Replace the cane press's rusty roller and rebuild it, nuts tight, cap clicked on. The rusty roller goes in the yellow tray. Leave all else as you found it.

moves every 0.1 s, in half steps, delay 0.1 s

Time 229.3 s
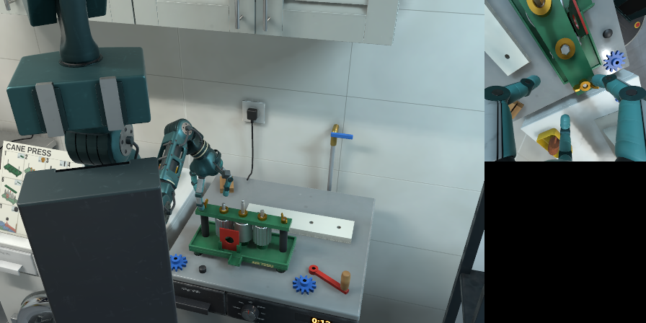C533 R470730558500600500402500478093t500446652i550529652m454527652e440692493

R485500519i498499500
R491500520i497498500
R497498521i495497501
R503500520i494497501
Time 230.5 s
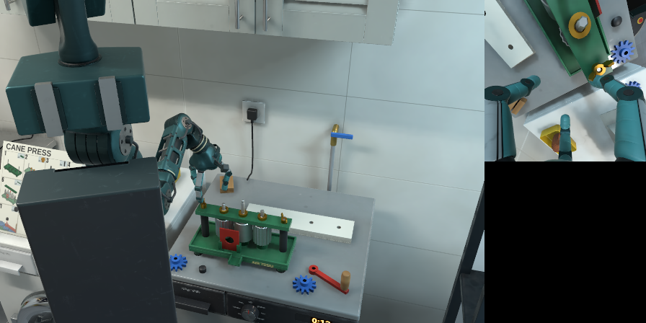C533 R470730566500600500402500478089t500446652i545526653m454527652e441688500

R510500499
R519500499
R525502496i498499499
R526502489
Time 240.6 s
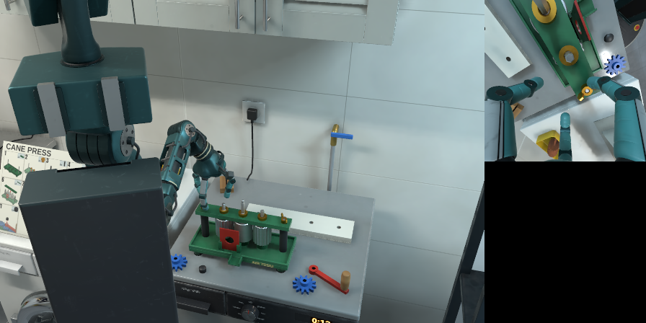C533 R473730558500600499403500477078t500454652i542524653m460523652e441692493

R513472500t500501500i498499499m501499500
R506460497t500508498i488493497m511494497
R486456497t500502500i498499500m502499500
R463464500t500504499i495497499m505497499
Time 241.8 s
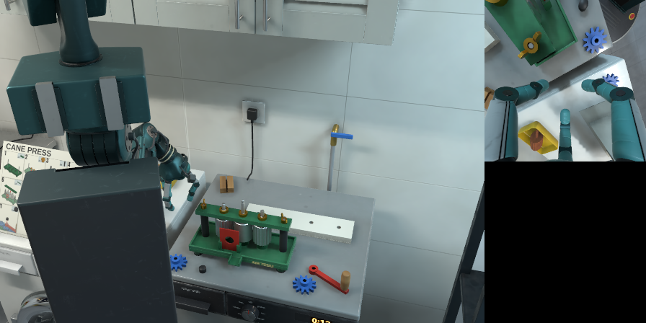C533 R445733556500600500402500478062t500461652i534519652m466520652e430695489

R410552456
R410552456
R413554455
R417556457
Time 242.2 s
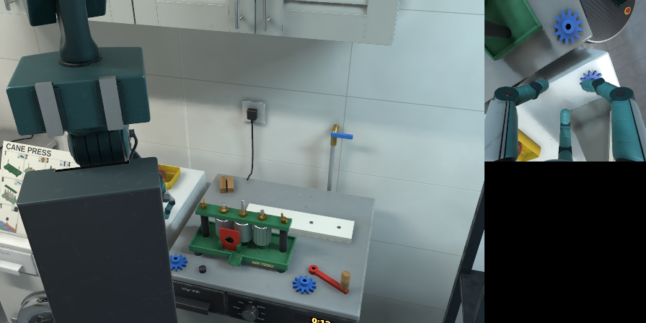C533 R426743547501600500402501478062t500461652i534519652m466520652e425698480

R432552463
R450544475
R473528487
hold
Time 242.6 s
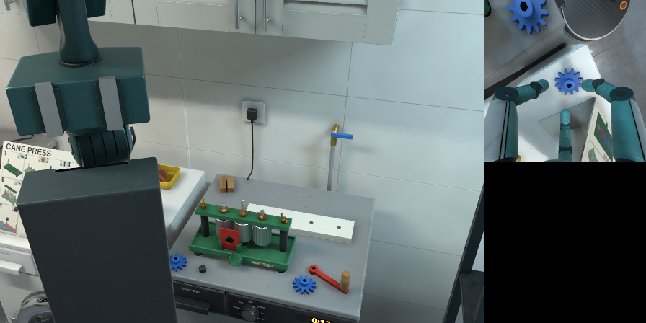C533 R411755539501600500402501478062t500461652i534519652m466520652e421699475

hold
hold
hold
hold
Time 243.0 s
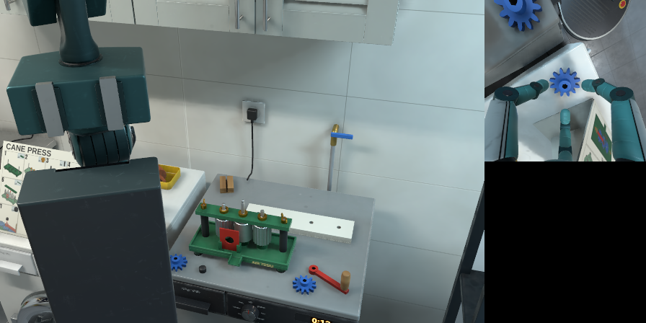C533 R411755539500600500402500478062t500461652i534519652m466520652e421699475

hold
R503520499t500506500i496498500m505497500
R504540500t500511500i491495500m510494500
R503546499t500512500i490494500m510494500
R501536503t500512500i490494500m511494500
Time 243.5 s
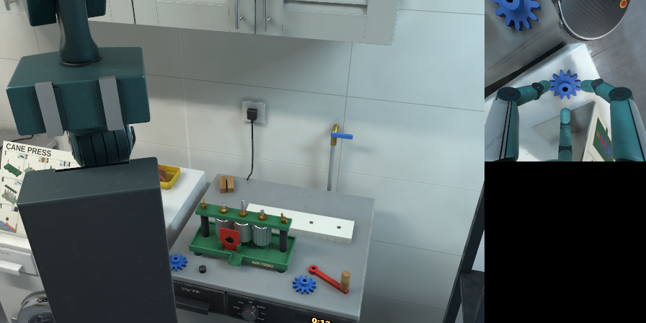C533 R411759539500600500402500478053t500466653i531518652m470517653e421699475

R499522502t500512500i490494500m511494500
R500508500t500512500i490494500m511494500
Rt500505500i490494500m509495500
Rt500500499i501500500m505497500
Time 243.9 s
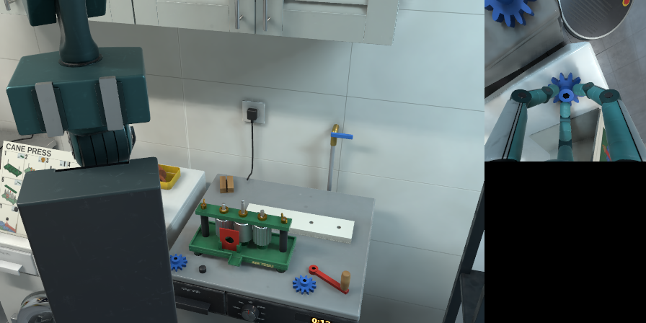C533 R411764539500600500402500478025t500481653i519511653m483510653e421699476

Rt500505498i495497498m504497498
Rt500512495i488493493m512493493
Rt500518492i480488488m518490488
Rt500518491i478487487m520489487
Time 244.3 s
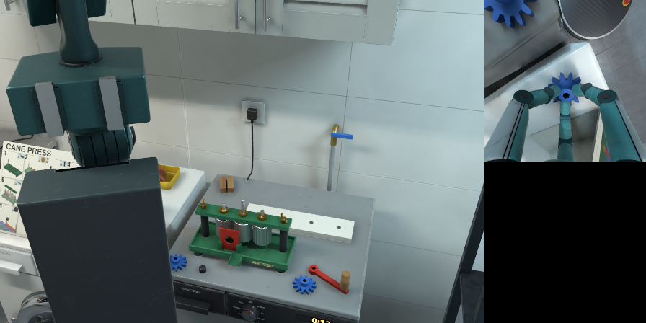C533 R411764539500600500402500478020t500483652i518510652m486508652e421699475

Rt500515493i482489490m516490490
Rt500512495i485491493m513492493
R498498499
R498484499i485491492
R503466499t500513494i484490491m514492491
R517438498i484490491
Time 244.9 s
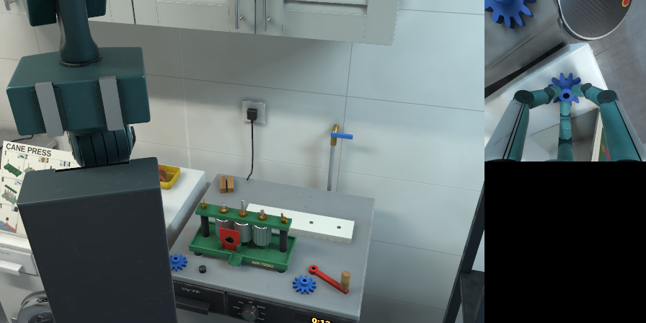C533 R411762539500600500402500478020t500483653i518510653m486508652e421699475

R534418496
R558414493500502500500i483489491m515491492
R578420490t500515492i481488489m517490490
R594432487498504499500t500517492i480487488m519489489
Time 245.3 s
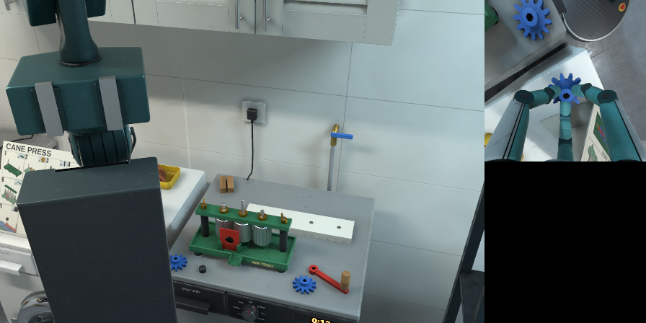C533 R419746538500600500402500479020t500483653i518510652m486508652e425700472

R600440488i480487488
R602446488501504498500i480487488
R602448488501504498500i480487488
R601448487
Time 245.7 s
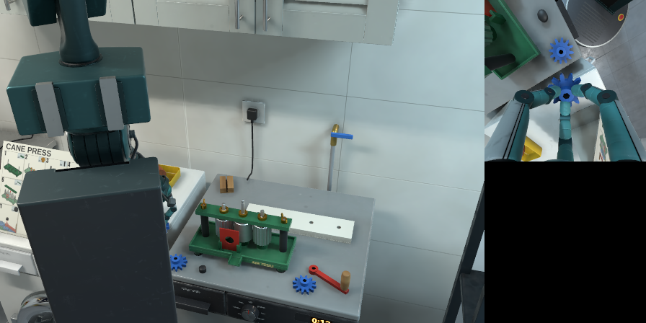C533 R440734535500600500402500481019t500483652i518510652m486508652e430701471

R602448489498504499500
R603448490i480487488
R602448492499504497500i480487488
R604446497501504498500i480487488
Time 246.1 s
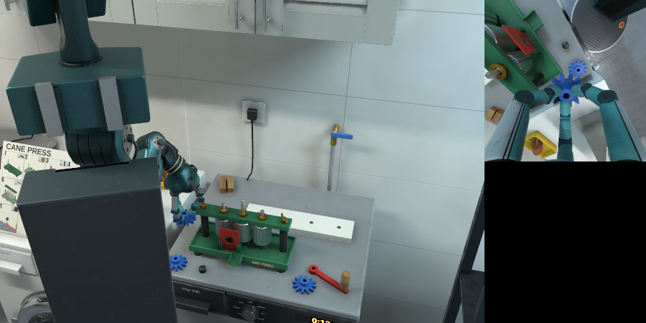C533 R461723533499600500401499483019t500483652i518510652m486508652e436700475

R603448504501504498500i480487488
R602448513501504498500i480487488
R599452522i480487488
R595460534498504499500i480487488
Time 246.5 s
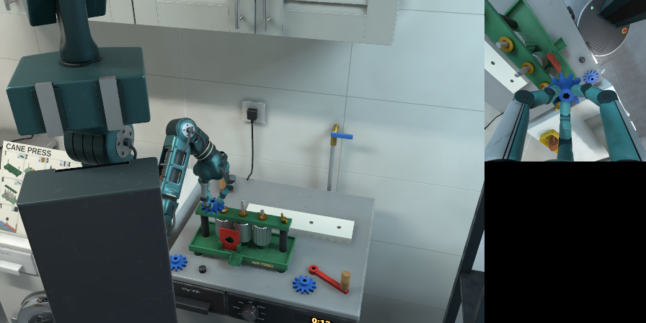C533 R479714533500600500401500486019t500483652i518510652m486508652e443697482

R588474539i480487488
R561500531i480486488
R534522516i480486487
R511522506i480486487
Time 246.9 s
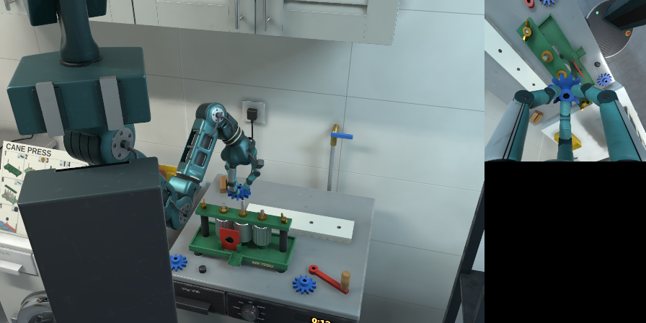C533 R497709540499600499401499488019t500483652i518510652m486508652e453690492

Ri480486487
Ri480486488
Ri480486488
R500502500t500517491i480486488
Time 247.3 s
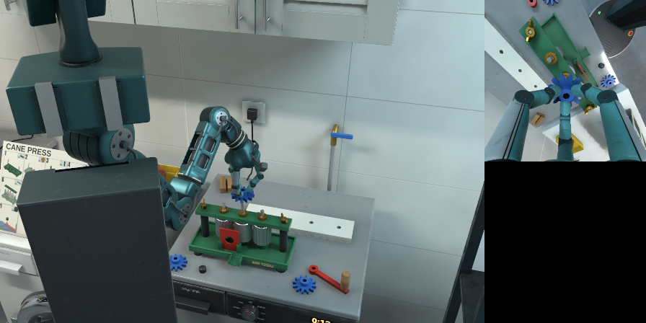C533 R498712541500600499401500488019t500483652i517510652m486508652e454691491

Ri480486488
Ri480486488
R497498501i480486488
Ri480486488
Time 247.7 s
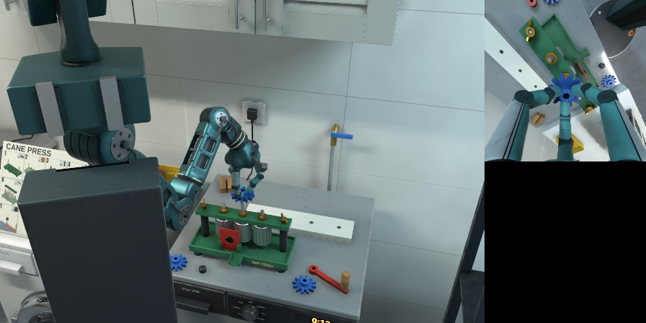C533 R498712541500600500401500488019t500483652i517510652m486508652e453691491

Ri480486488
R500502500i480486488
R500512500501500498500i480486488
R498522499499498497500i480486488
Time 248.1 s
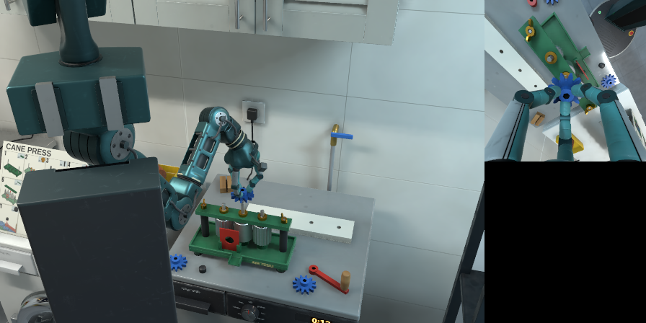C533 R498712541500600500401500488019t500483652i517510652m486508652e453691491

R496526498i480486488
R498524499i480486488
R500522500i480486488
R500520500i480486488
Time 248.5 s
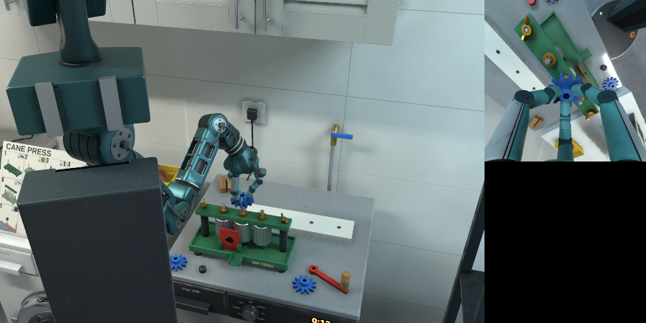C533 R498717541501600499401501487019t500483652i517510652m486508652e452692489

R500512500i480486488
Ri480486488
Ri480486488
Ri480486488
R500500500i480486488
R500510500i480486488
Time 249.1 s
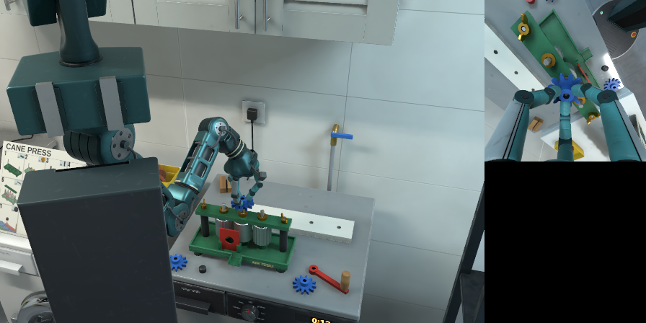C533 R498719541501600499401501487019t500483652i517510652m486508652e451693488

R500520500i480486488
R500524500i480486488
R500524500i480486488
R500526500i480486488
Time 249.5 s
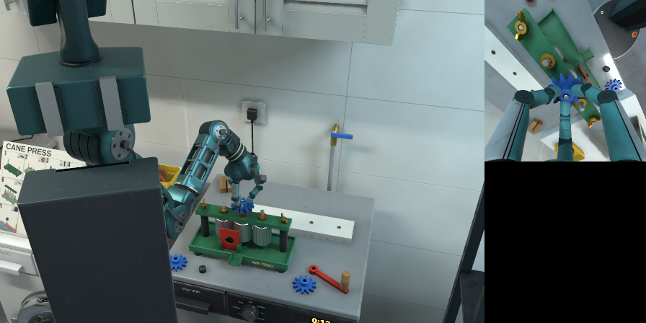C533 R498723541501600499401501487019t500483652i517510652m486508652e450694487

R498522499i480486488
R500514500i480486488
Ri480485488m518490490
Ri480485488
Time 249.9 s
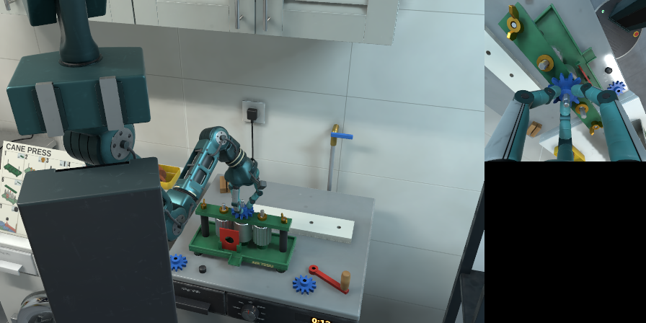C533 R498727541501600499401501487019t500483652i517510652m486508652e450694486

Ri480485488
Rt500513494i485489491m514492492
R500500500t500504498i495496498m505497498
Rt500499500i501500500m499500500
R500498500t500499500m499501500
Rt500499500i501501500m498501500
R500498500t500498500i502501500m498501500
R500494500t500494500i505503500m495503500
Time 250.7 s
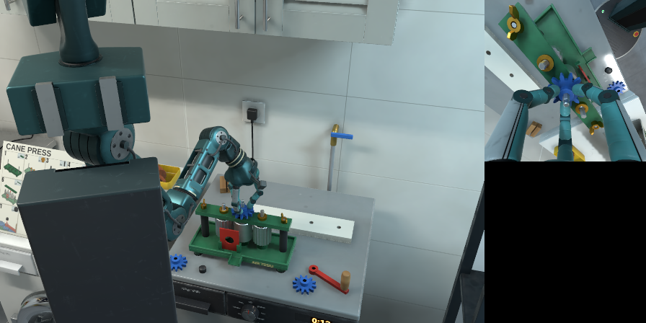C533 R498726541501600499401501487024t500481653i519511653m483510652e450694486

R500480500t500488500i509505500m490506500
R501464498500502500500t500484500i513507500m486508500
R512448491500504500500t500486500i512507500m487508500
R523438478500506500500i507504500
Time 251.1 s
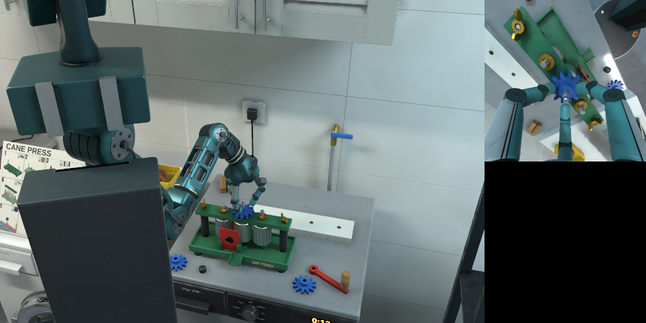C533 R498723541501600499401501487044t500470653i527516653m475514652e451694487

R548448458500508500500
R569466440500512500500
R582490424499514502500
R585504423500516500500
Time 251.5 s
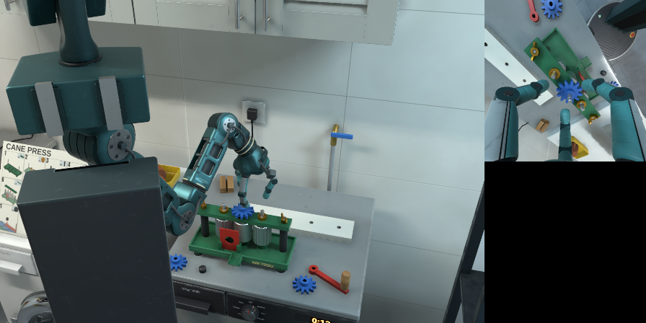C533 R507713533501600500400501493062t500461653i534520653m466519652e456692487

R585512423500516500500
R582518424500518500500
R581526426500518500500
R578538428500518500500
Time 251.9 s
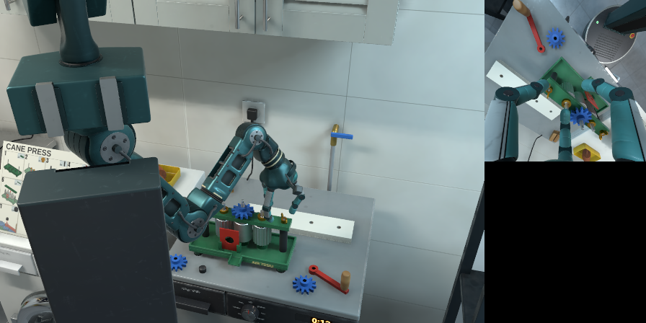C533 R526715515500600500400500507062t500461653i534520653m466520652e466691480

R568558439501518498500
R557578449501518498500
R537598466501518498500
R522608480501516498500
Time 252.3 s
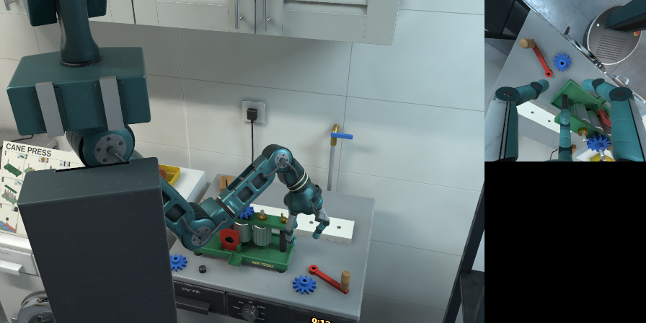C533 R538726504500600500402500517062t500461653i534520653m466520652e468691475

R508614493498514499500
R501608498498512499500
R499584502501508498500
R497556501501504498500
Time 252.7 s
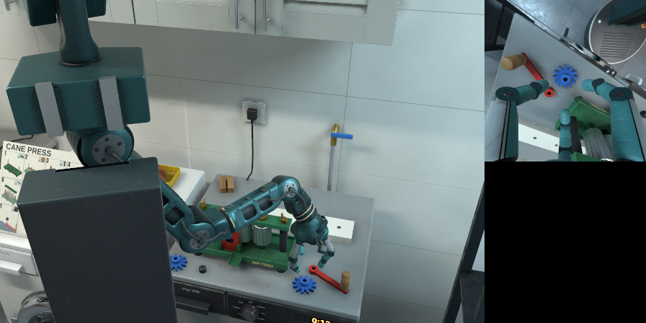C533 R542748502499600500404499528062t500461653i534520653m466520652e468692474

R500526500
hold
hold
hold
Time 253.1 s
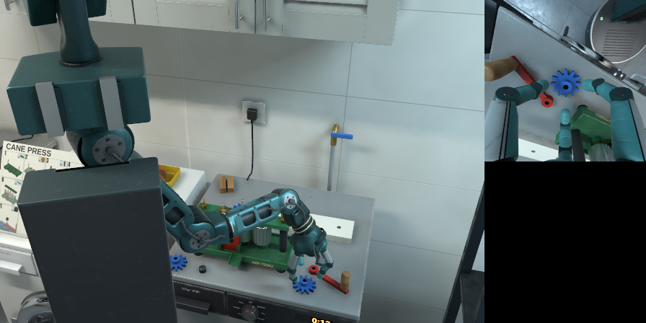C533 R542755502500600500404500529062t500461653i534520653m466520652e468692474

hold
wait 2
R497520501t500506500i495497500m505497500
R496540503t500512500i490494500m510494500
R497546501t500513500i489494500m510494500
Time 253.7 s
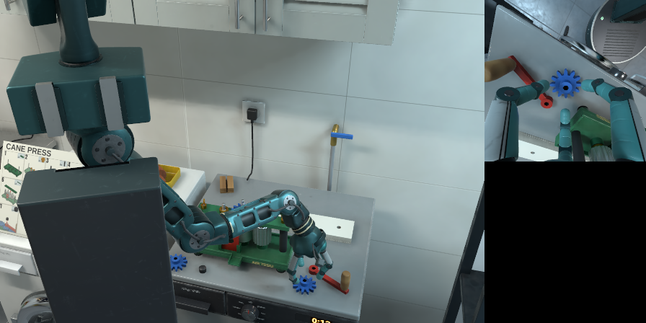C533 R541759502500600500404500529052t500466653i530517653m470517652e468692474

R499536502t500513500i489494500m510494500
R500522500t500513500i489493500m511494500
Rt500512500i489493500m510494500
Rt500506500i495497500m509495500
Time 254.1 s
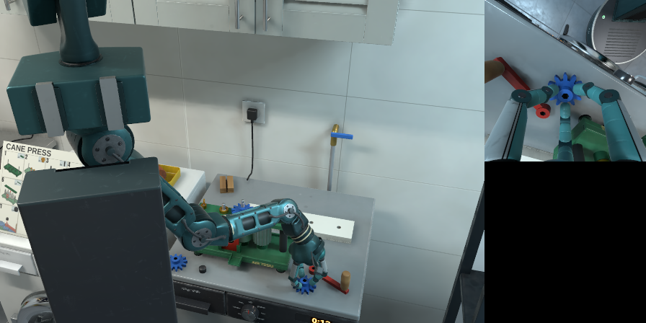C533 R541764502500600500404500529026t500480653i519511653m481511653e469691475

Rt500500499i499500499m502499500
R497504501t500509496i490494495m508495496
Rt500515493i483490491m515491491
Rt500520490i477487486m520488487
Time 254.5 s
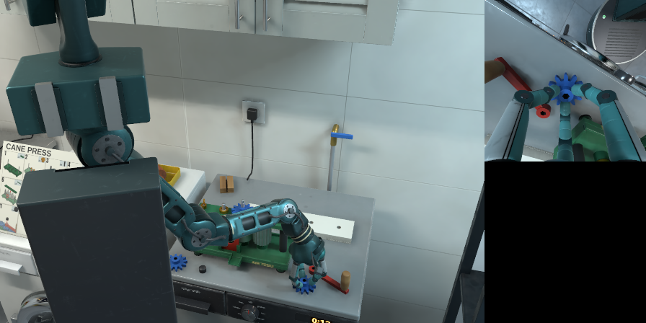C533 R541764502500600500404500529022t500482653i518510653m484509653e469691475

hold
Rt500518491
Rt500512494i484490492m513492492
R500498500
R500484500t500513494i483490491m515492492
R501462498500498500500t500514493i482489490m516491491
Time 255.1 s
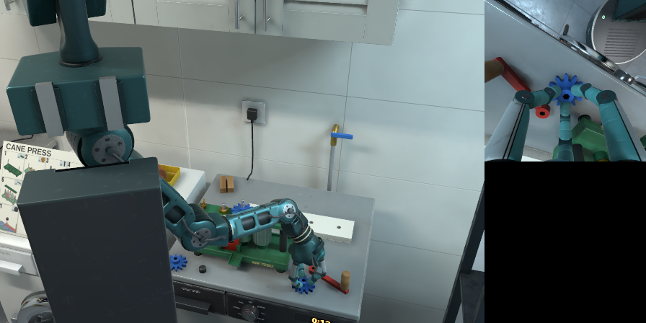C533 R541764502500600500404500529020t500483653i517510653m484509652e469691475

R501428498501494498500
R500402500500488500500
R495386504500480500500t500515493i481488489m517491491
R492382511500476500500t500516492i479487487m519490489
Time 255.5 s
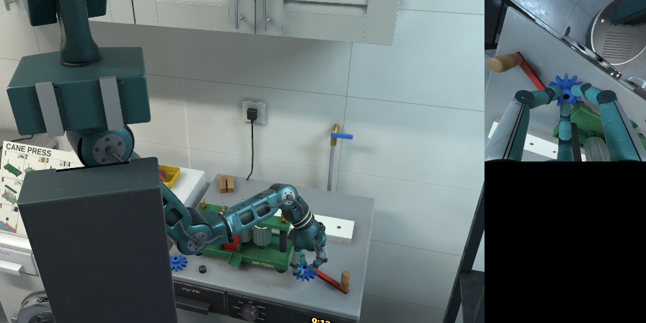C533 R541745502501600500402501521020t500483653i517510653m484509652e466693473

R480388523499474502500t500517491i478487486m520489488
R467396539499472502500i478487487
R452412558499470502500m520489488
R440428572499470502500
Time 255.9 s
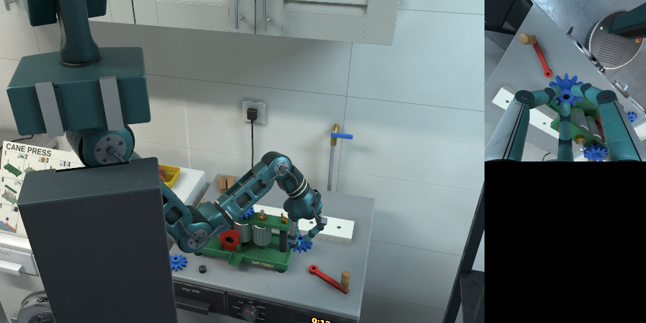C533 R535724509501600500400501502020t500484652i517510653m484509652e466692476

R432446583499472502500
R427460588500474500500
R424476589502476501500
R429488584501480503500
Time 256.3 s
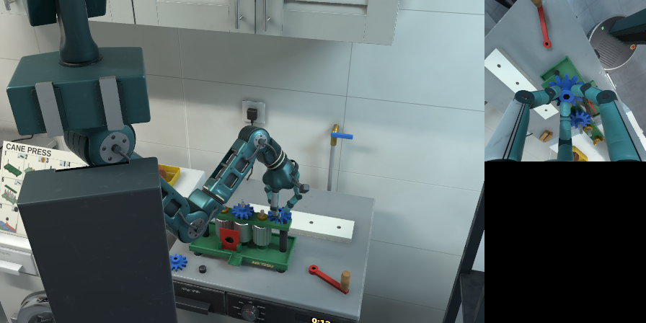C533 R522716524501600500401501485020t500484652i517510653m484509652e463691482

R447508564499486502500
R467524539500490500500
R486522517
R495510504
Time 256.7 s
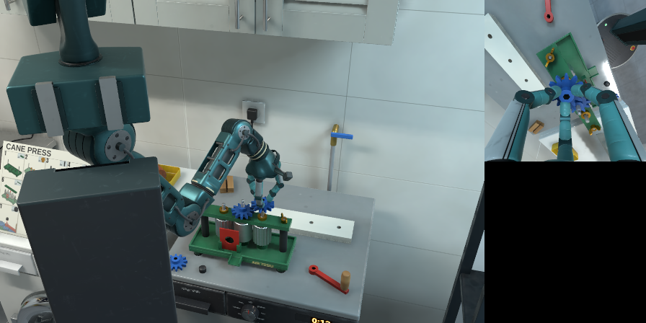C533 R512718536501600499403501476020t500484652i517510653m484509652e459691487

hold
hold
hold
Rt500516492i478487487m520490488
Ri478487487m520490488
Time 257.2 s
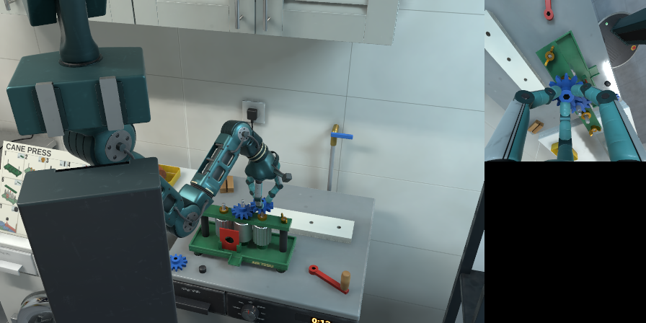C533 R512718536501600500403501476020t500484652i517510653m484509652e458692486

Ri478487487m520490488
Ri478487487m520490488
Ri478487487m520490488
Ri478487487m520490488
R500510500i478487487m520490488
R502520501498498499500i478487487m520490488
R503524499i478487487m520490488
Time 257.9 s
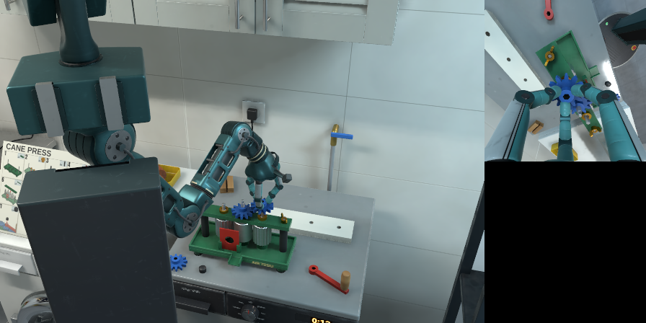C533 R512720536501600500403501476020t500484652i517510653m484509652e458692486

R502520501t501514494i481488490m518492491
R500512500t501512495i484490492m515494493
Rm515494493
R501500498i483489491m515494493
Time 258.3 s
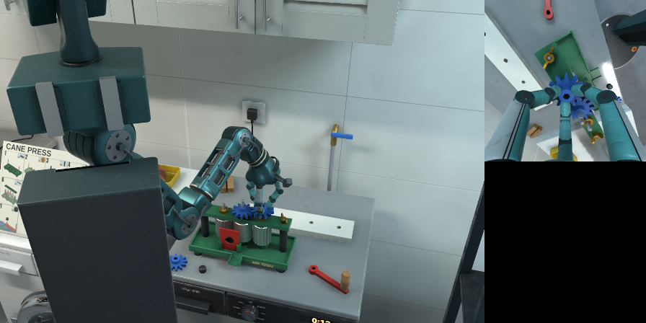C533 R512723536501600499403501475020t500483653i517510653m484509652e457692485

Ri483489491m515494493
Ri483489491m515494493
R500500500500494500500i483489491m515494493
R500502500500488500500i483489491m515494493
R500506500500490500500i483489491m515494493
R500512500500494500500i483489491m515494493
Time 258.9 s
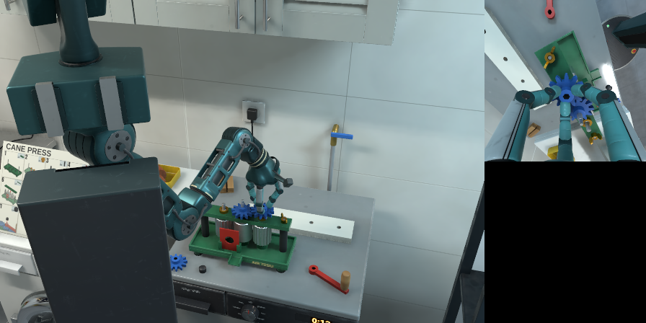C533 R512723536501600499404501471020t500483653i517510653m484509652e457693485

R500516500t501512495i483489491m515494493
R500516500t501512495i483489491m515494493
R500510500m515494492
Rt501512494m515494492
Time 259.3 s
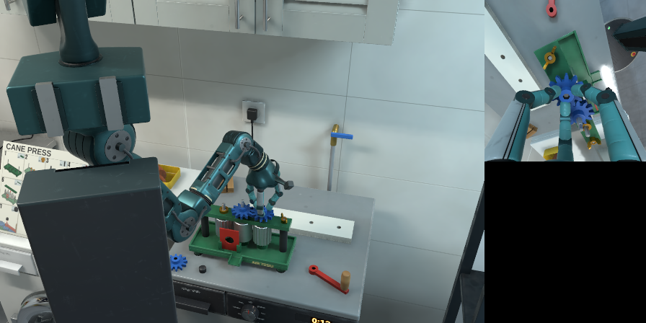C533 R512726536501600499405501469020t500483653i517510653m484509652e457693484

R498502499t501513494i482489490m517494492
Rt501513494i482489490m516494492
Rt501513494i482489490m516494492
Rt501510495i486491492m513495493
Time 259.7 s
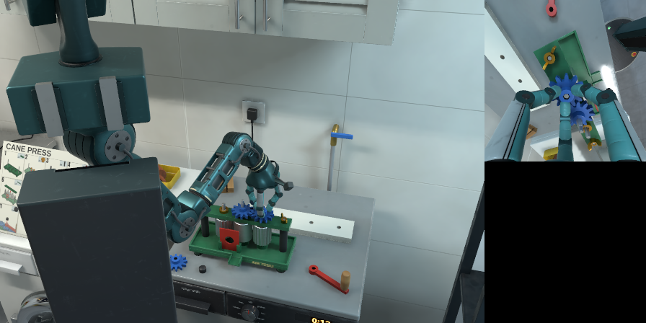C533 R512726536501600499405501469020t500483653i517510653m484509652e457693483

R500500500t500503499i495497498m505498498
Rt500499500i501500500m499500500
R500498500t500499500i501501500
Rt500498500i502501500m499501500
R500498500t500498500i502501500m498501500
R500494500t500493500i504502500m495503500
R500480500t500489500i508505500m491505500
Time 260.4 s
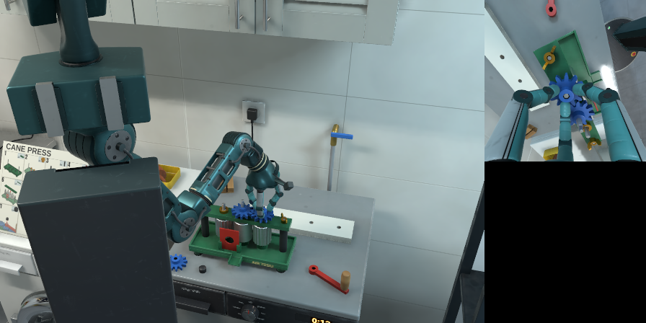C533 R512726536501600499405501469027t500480653i520512653m482511653e457693484

R498464499t500485499i512507499m487508500
R493446492t500486499i512507499m487508500
R488438480i508504500m491505500
R474458456500502500500i504502500
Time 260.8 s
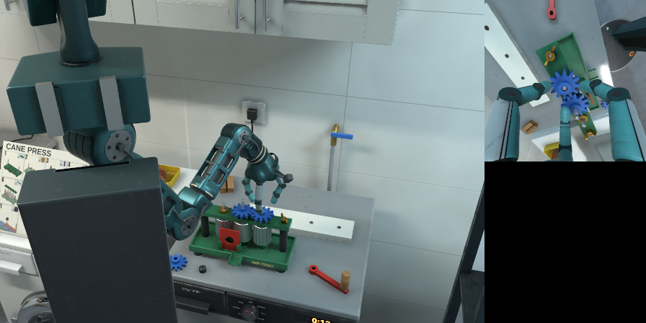C533 R511716534501600500405501469059t500462652i533519652m467519653e458692485

R458490434
R442526423499504502500
R430546428
R418560451499504502500
